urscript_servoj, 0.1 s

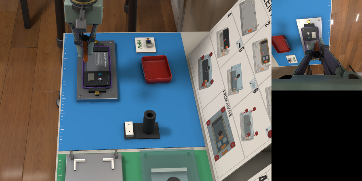R joints -54 98 77 105 -102 -100 128, 703 2 108, 0 0 -100, -3 -100 0, 9. Torso joints 567. Camera 1552 73 851, -69 5 -72, 2 100 5
servoj([-0.9358, 1.7141, 1.3453, 1.8327, -1.7729, -1.7460, 2.2417])
rq_move(236)
set_torso([0.567])

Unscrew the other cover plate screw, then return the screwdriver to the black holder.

servoj([-0.9368, 1.7090, 1.3443, 1.8385, -1.7643, -1.7484, 2.3713])
rq_move(254)
